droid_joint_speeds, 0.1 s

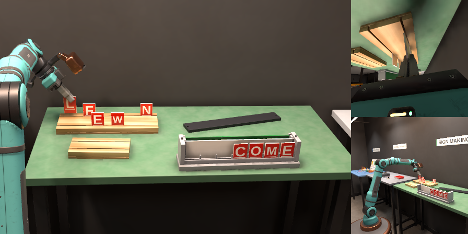R joints 10 16 83 -39 86 99, 778 -265 99, -16 -61 -78, 97 -25 0, 3. Base. Camera -909 -57 826, 85 -31 -43, -33 -94 3

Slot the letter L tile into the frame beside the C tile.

[0.15, -0.14, -0.15, -0.01, 0.13, -0.30, 1.00, 0.000, 0.000, 0.00]
